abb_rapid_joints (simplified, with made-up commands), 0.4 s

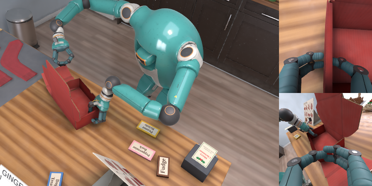R joints 50 83 -27 105 136 -43 43, 530 -200 142, 30 85 -43, 87 -43 -26, 0, tips 0 -6 128, 12 3 130, -12 3 129. L joints 86 52 -63 112 -129 83 -13, 549 101 17, 43 -5 -90, -3 -100 4, 9, tips 0 15 130, 12 -12 131, -12 -10 131. Torso joints 392. Base. Camera 1001 817 1128, -50 -48 -72, -77 63 12
T_ROB_R: MoveAbsJ [50.4,82.6,-27.1,105.3,135.8,-43.4,43.3], v10, fine, tool0;
T_ROB_R: g_MoveTo 0.0;
T_ROB_R: Set_thumb [0.0,-5.9,127.9];
T_ROB_R: Set_index [11.5,2.8,129.9];
T_ROB_R: Set_middle [-11.5,2.6,129.3];
T_ROB_L: MoveAbsJ [86.2,52.5,-63.1,112.3,-128.8,83.0,-13.2], v10, fine, tool0;
T_ROB_L: g_MoveTo 8.5;
T_ROB_L: Set_thumb [0.0,14.8,129.8];
T_ROB_L: Set_index [11.5,-11.8,130.7];
T_ROB_L: Set_middle [-11.5,-10.0,130.8];
Set_torso [392.3];
Set_base [0.0,0.0,0.0];

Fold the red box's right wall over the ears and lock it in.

T_ROB_R: MoveAbsJ [50.4,82.5,-27.1,105.0,135.9,-43.8,43.3], v10, fine, tool0;
T_ROB_R: Set_thumb [0.0,-6.9,128.4];
T_ROB_R: Set_index [11.5,3.3,130.2];
T_ROB_R: Set_middle [-11.5,2.9,129.7];
T_ROB_L: MoveAbsJ [86.1,52.5,-63.2,112.3,-129.0,82.8,-13.2], v10, fine, tool0;
T_ROB_L: g_MoveTo 0.0;
T_ROB_L: Set_thumb [0.0,-0.4,120.0];
T_ROB_L: Set_index [11.5,1.0,123.9];
T_ROB_L: Set_middle [-11.5,0.4,124.0];
